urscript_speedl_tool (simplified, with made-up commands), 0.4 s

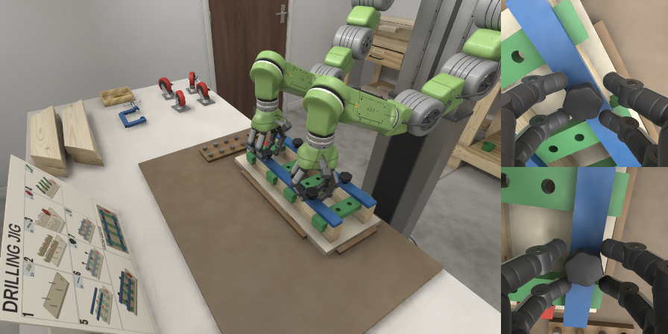R 43 498 722, 0 100 0, -77 0 -64, 27, tips 20 -22 146, 18 21 146, -18 20 146, -18 -20 146. L 150 498 540, 0 100 -1, -100 0 0, 29, tips 19 23 146, 18 -22 147, -18 -21 146, -18 22 146. Base. Camera 1481, -1 61 79, 100 1 0

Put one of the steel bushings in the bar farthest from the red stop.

right: speedl(in_tool([-0.042, 0.012, -0.060, -0.05, -0.01, -0.30]), a=5)
right: rq_move(189)
right: set_thumb([-0.002, 0.003, 0.001])
right: set_index([0.000, -0.006, 0.000])
right: set_middle([0.000, -0.005, 0.000])
right: set_ring([0.000, 0.005, 0.002])
left: speedl(in_tool([0.023, -0.035, -0.064, -0.01, -0.01, -0.10]), a=5)
left: rq_move(189)
left: set_thumb([-0.001, -0.005, -0.001])
left: set_index([0.000, 0.002, -0.002])
left: set_middle([0.000, 0.004, -0.004])
left: set_ring([0.000, -0.004, -0.002])
set_base([0.000, 0.000, 0.000])
